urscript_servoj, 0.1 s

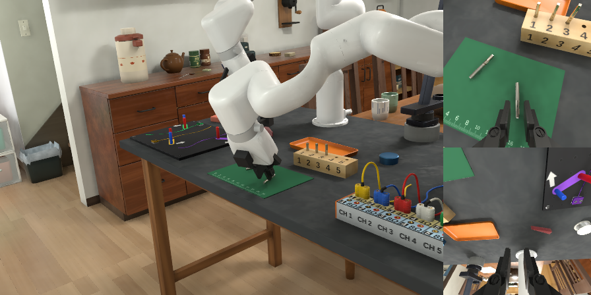R joints 40 2 -39 124 4 80 4, 404 -306 165, -44 5 -90, -8 -100 -1, 20. L joints 23 69 7 41 19 91 -132, 580 -32 42, -50 -23 -84, -42 91 0, 20. Camera 1207 841 454, -48 -82 -31, -85 53 -8
servoj([0.7039, 0.0372, -0.6789, 2.1707, 0.0784, 1.3937, 0.0675]) # right
rq_move(198) # right
servoj([0.3944, 1.2098, 0.1252, 0.7190, 0.3254, 1.5931, -2.2984]) # left
rq_move(197) # left

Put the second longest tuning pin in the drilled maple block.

servoj([0.3952, 1.2270, 0.1256, 0.7045, 0.3235, 1.5901, -2.2998]) # left
